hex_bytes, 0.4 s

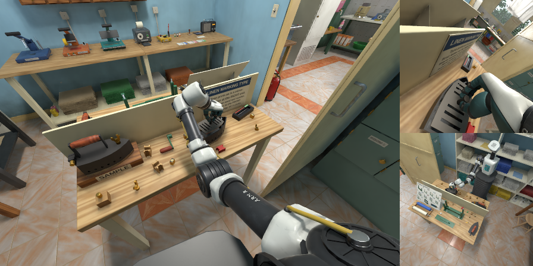R 61 490 588, 3 100 3, 76 -5 65, 6, tips 15 34 124, 24 55 126, 6 56 125, -10 42 56, -22 42 51. Base. Head -20 43. Camera 618, 1 71 70, 100 -1 0

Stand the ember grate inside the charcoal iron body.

8027F48EF7EC7FF7FCFFF800800800800800800800800800800800800800800800800800800800800
